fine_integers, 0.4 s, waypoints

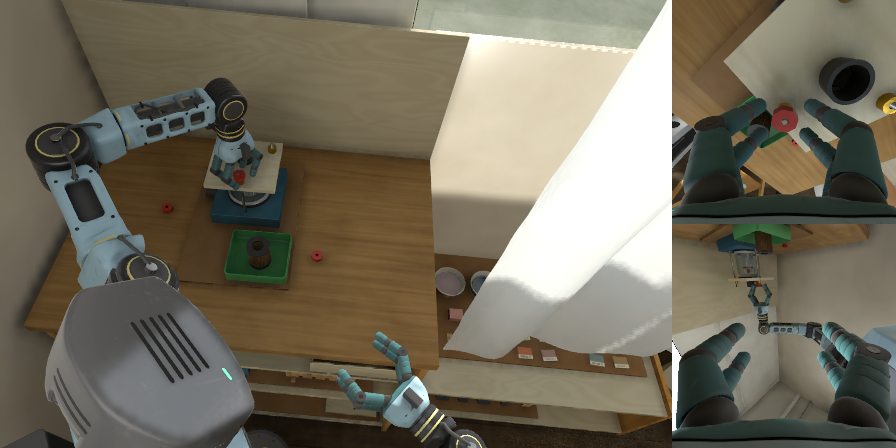R 357 38 220, -25 97 0, -97 -25 0, 80, tips 19 -48 131, 19 48 131, -19 48 131, -19 -48 131. L 347 559 202, 0 0 -100, 95 33 0, 38, tips 19 28 131, 19 -26 131, -19 -27 131, -19 26 131. Base. Camera 137 -150 1052, 33 46 -82, 86 -51 5
35728,3773,22013,-13949,10819,13963,7999,1864,-4785,13066,1857,4833,13116,-1857,4810,13090,-1857,-4820,13118,34697,55902,20211,18205,25565,-44,3827,1865,2839,13093,1857,-2607,13091,-1857,-2700,13061,-1857,2625,13073,0,0,0

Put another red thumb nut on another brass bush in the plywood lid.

35712,3815,22019,-13952,10823,13961,8001,1863,-4829,13061,1857,4856,13111,-1857,4844,13087,-1857,-4877,13111,34622,55916,20971,17978,25726,-74,3440,1863,2490,13101,1857,-2577,13097,-1857,-2620,13066,-1857,2568,13069,4,5,-2
